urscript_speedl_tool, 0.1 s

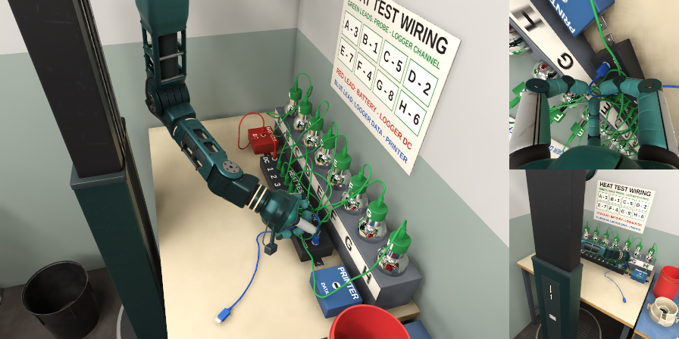R 137 688 586, 68 71 17, -53 32 78, 21, tips 0 -19 137, 16 9 136, -17 10 137. Base. Camera 797, 1 65 76, 100 -1 0

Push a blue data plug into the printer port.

speedl(in_tool([0.058, 0.002, -0.174, -0.26, 0.51, -0.37]), a=5)
rq_move(219)
set_thumb([0.000, 0.000, 0.000])
set_index([0.000, 0.000, 0.000])
set_middle([0.000, 0.000, 0.000])
set_base([0.000, 0.000, 0.00])
